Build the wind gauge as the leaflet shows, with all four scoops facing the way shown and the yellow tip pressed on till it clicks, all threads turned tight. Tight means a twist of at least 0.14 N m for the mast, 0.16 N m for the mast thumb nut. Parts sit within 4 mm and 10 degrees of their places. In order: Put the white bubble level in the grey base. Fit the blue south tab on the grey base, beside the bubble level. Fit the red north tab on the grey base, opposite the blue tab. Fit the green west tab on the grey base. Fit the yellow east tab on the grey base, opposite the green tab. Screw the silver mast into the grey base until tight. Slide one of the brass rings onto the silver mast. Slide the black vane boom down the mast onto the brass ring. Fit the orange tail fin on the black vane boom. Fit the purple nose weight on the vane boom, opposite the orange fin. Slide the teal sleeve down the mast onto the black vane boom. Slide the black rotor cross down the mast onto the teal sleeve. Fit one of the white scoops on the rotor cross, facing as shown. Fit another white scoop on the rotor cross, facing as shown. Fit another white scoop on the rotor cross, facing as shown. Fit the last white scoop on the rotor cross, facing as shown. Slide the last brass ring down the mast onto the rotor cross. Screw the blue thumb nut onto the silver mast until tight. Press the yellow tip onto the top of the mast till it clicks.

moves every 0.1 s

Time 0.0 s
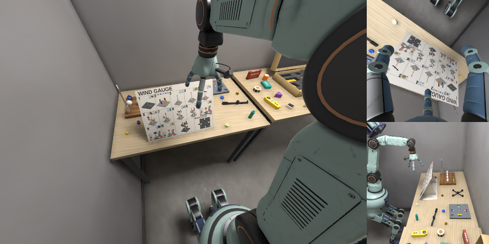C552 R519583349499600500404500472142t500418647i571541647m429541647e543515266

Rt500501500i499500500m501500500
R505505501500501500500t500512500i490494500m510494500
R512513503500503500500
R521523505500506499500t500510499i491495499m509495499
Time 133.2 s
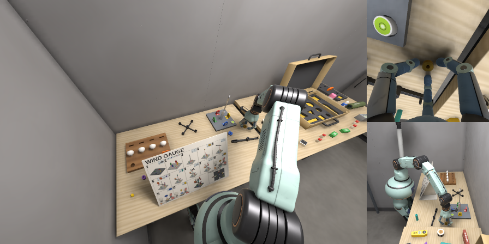C552 R619691388500600500599500511041t500472646i525514647m476514646e586577327

R500504500
R500504500
R500503500
R500500500
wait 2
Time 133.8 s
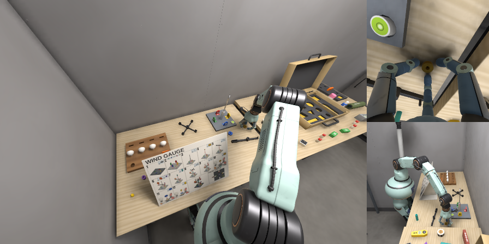C552 R620692388500600500599500511040t500472646i524514647m476514646e586578327

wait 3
R500501500t500504500i496498500m504498500
R500503500
Rt500504500i496498500m504498500
Rt500504500i496498500m504498500
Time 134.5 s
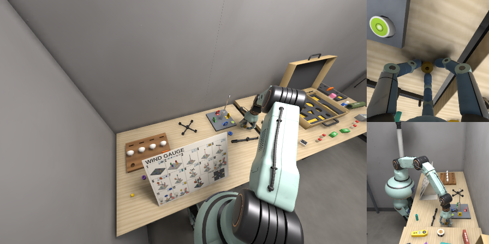C552 R620692388500600501599499511033t500476646i522513646m479512646e587578327

Rt500504500i496498500m504498500
Rt500504500i496498500m504498500
Rt500504500i496498500m504498500
Rt500504500i496498500m504498500
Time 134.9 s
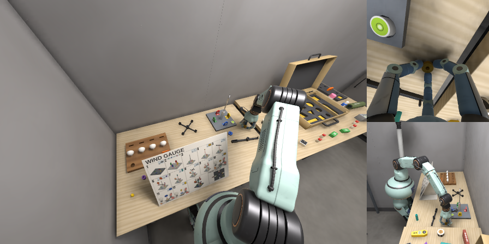C552 R620692388500600500599500511025t500480646i518511646m483510647e587578327

Rt500499500i496498500m500499500
Rt500499500i496497500m499500500
Rt500503499i497498499m504497499
R499503499t500507498i495497497m507496497
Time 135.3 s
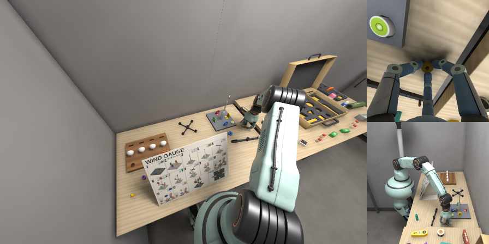C552 R620692388500600500599500511022t500480646i516509647m483510647e587578327

Rm508496497
Rt500505498
Rm506496497
R500501500
R500492500
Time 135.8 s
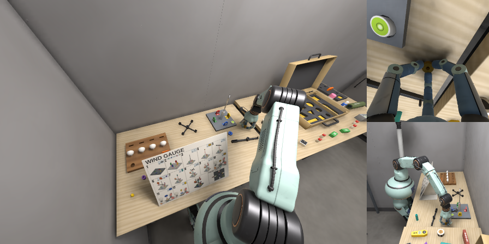C552 R619692388500600500599500511021t500482646i516509646m484510646e586578327

R498480500500501500500
R494465502
R490454504500502500500
R486446506500503500500
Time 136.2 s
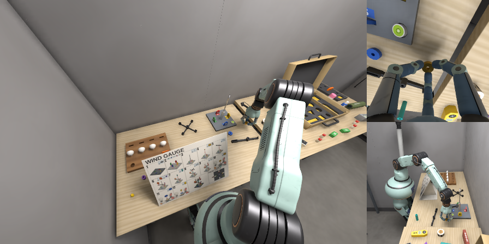C552 R618681389500600500600500510021t500481646i516509646m484510646e584568324

R482443507
R480443508500502500500
R478443509500503500500
R478444509
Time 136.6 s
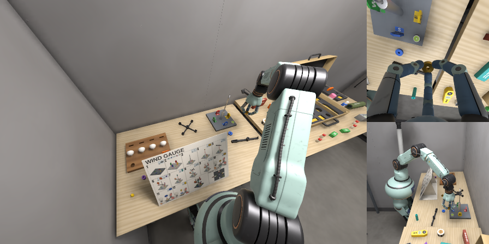C552 R608653392501600501600499505021t500481646i516509646m484510646e576554320

R477445510499502500500
R475446511499502500500
R473447511500502500500
R470449512
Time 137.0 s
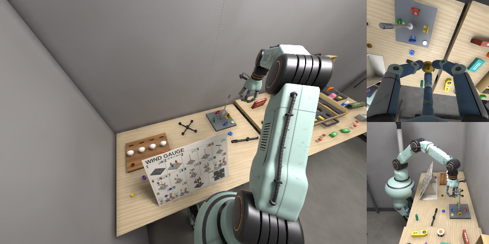C552 R597629396501600501600499502021t500481646i516509646m484510646e569546316

R467453513i494497498m505495498
R465466513500498500500
R463481514500497500500
R467499513499497501500
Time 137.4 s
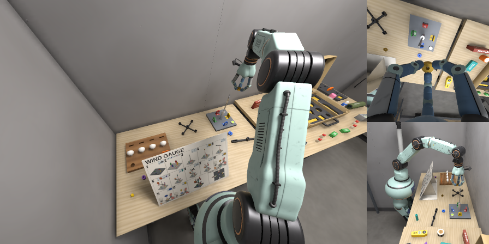C552 R582614402501600501600499505021t500481646i515509646m484509647e562545317

R475512510499498501500
R486516506
R495515502i496497498m507496497
R499509499
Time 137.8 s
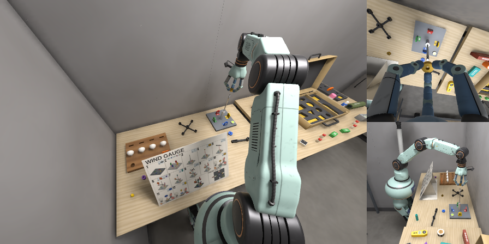C552 R575619405501600500600499506021t500481646i515509646m483509647e560549320

hold
R500499500
hold
hold
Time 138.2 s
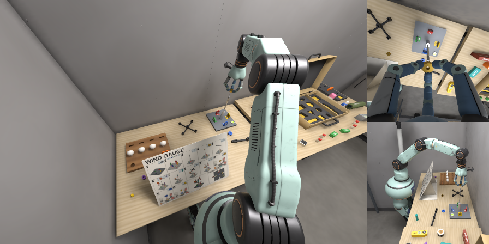C552 R574620405501600500600499506021t500481646i516509646m484510647e559548320

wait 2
R500501500
R500502500499500499500
R501504500498500498500
R501505500498500498500
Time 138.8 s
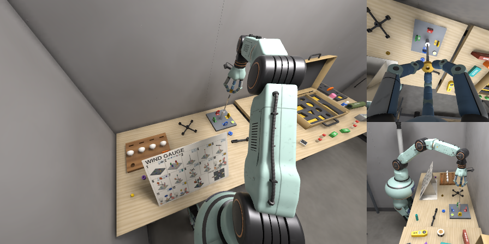C552 R575621405502600498600498506021t500481646i516509646m484510647e559549320

R500506500
R500506500
R500506499
R500506499
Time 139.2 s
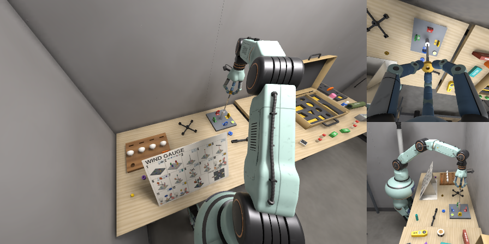C552 R575624404503600498600497506021t500481646i516509646m484510647e559550321

R500506500
R500506500
R500505500
R500504500
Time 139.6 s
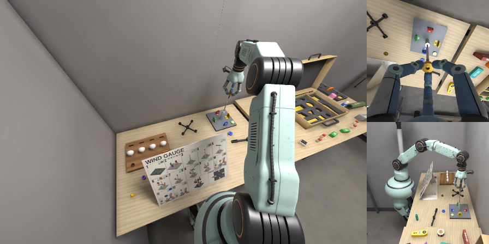C552 R575626404503600498600497506021t500481646i516509646m484510647e559551321

R500505500
R500505500i495497498m506495497
R500504500
R500504500
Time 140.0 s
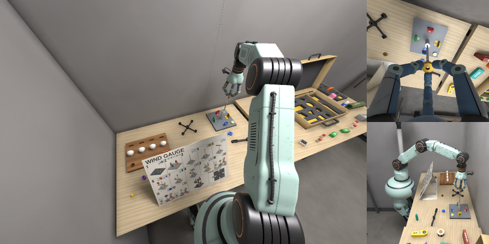C552 R575628404503600498600497506021t500481646i516509646m484509647e559551322

R500504500
hold
hold
R500500500
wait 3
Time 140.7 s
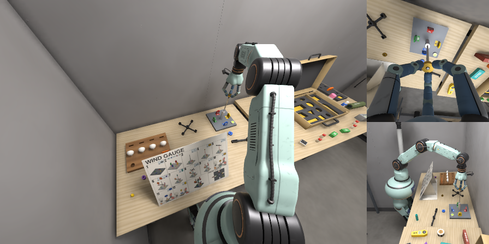C552 R575629404503600498600497506021t500481646i516509646m484509647e559551322

R499511500500499496500
R499522500500499490500
R498528499501500483500t500503499
R496530499502500478500
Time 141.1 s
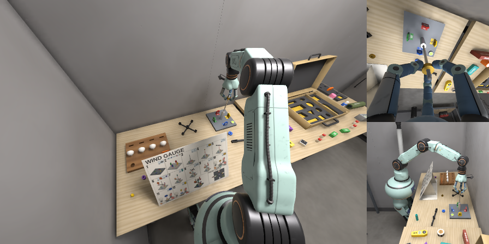C552 R575639404521598498598479506022t500481646i516509646m484509647e555552323

R496533500502500474500
R496532500502500474500
R496531500501499480500i495498498
R497532500501499486500m506497497
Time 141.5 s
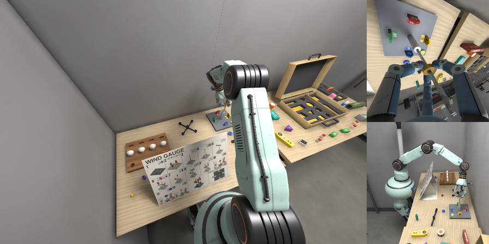C552 R575650404549587500587451506020t500483646i516509647m484508646e545558326

R498531500501500492500
R499528500t500502499m505498497
R499522500m505498498
R499515500
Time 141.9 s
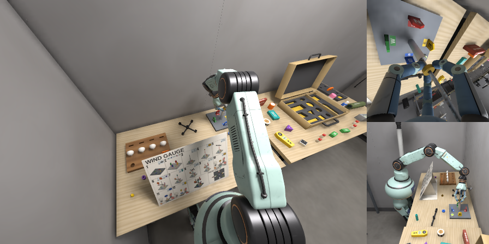C552 R575662404556583501583444505019t500484645i516509647m484508646e543565330

R499507500
hold
Ri495497497
hold
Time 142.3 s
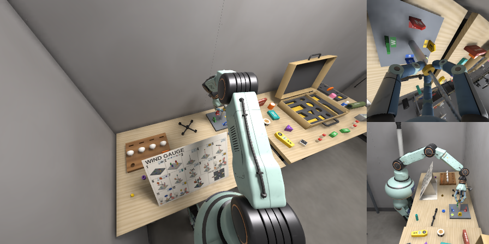C552 R574664404556583501583444506019t500484645i516510646m484508646e543566330

Ri496498498m504498498
Rt500501500i499499500m502499500
Rt500499500i501501500m499501500
Rt500496500i503502500m497502500
Rt500494500i504502500m496502500
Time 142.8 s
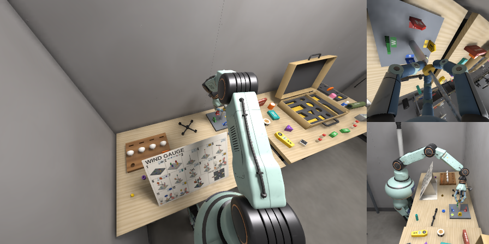C552 R574664404555583501583445505023t500483645i518511647m482510647e543566330

Rt500492501i506503500m494504500
Rt500493501
hold
hold
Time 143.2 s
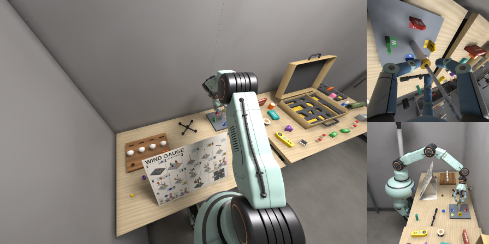C552 R574664404555583501583445505037t500474646i523514647m477513647e543566330

Rt500499501
R498498500
R493490500
R488481500
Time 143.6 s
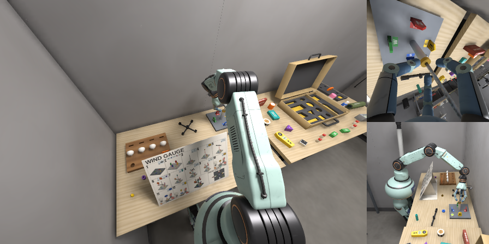C552 R573662404555583501583445505038t500473647i524514647m476513647e542565330

R484476500
R483474499499499500500
R484475495497495500500
R488478489494491501500
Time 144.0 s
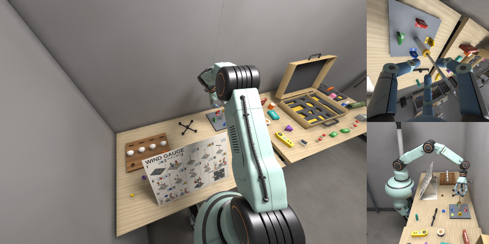C552 R565650403555583501583445512038t500473647i524514647m476513647e539559326

R495480477490485503500
R504483465485480505500
R518493457481478509500
R529504456479476513500
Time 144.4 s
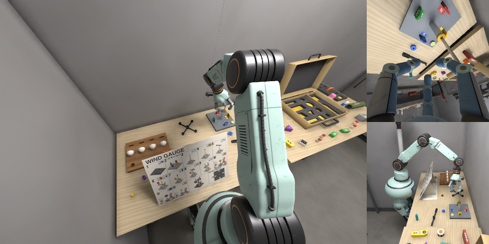C552 R568645390549587498579457543038t500473647i524514647m476513647e542545317

R533512462481475515500
R532516468484475517500
R530518473487474518500
R528518478490475518500
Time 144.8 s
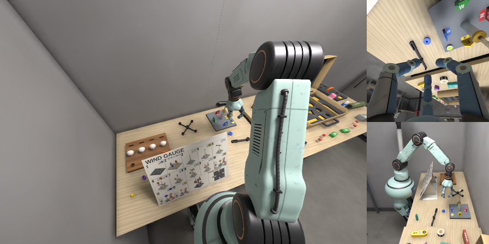C552 R582653373525596491558492581038t500473647i524514647m476513647e554539312

R529520481494475517500
R531520484498474516500
R534521484500474514500
R537523484502475511500
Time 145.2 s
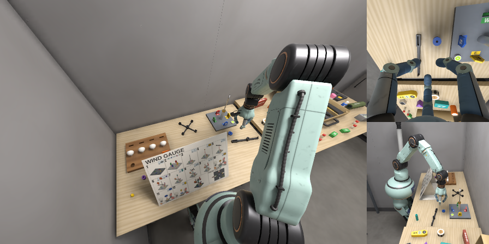C552 R596662366506600494524504597038t500473647i524514647m476513647e567540311

R540528482504475508500
R541532481504476506500
R533533484502480503500
R522531489501484500500
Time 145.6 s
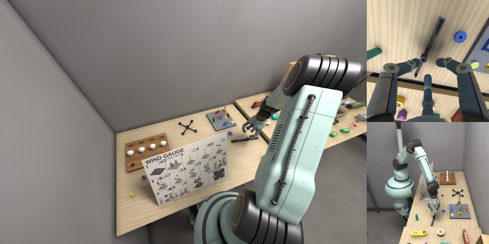C552 R611676359499600499492500600038t500473647i524514647m476513647e580546312

R510525494501490499500
R503517498500495499500
R500509499500498500500
hold
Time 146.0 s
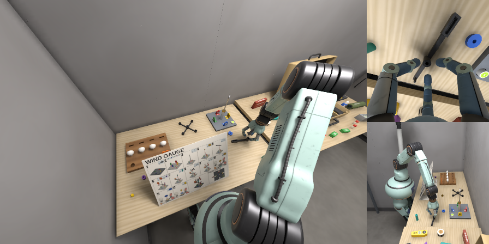C552 R613682358500600500484500599038t500473647i524514647m476513647e584551314

hold
hold
hold
R502508501
R504516501
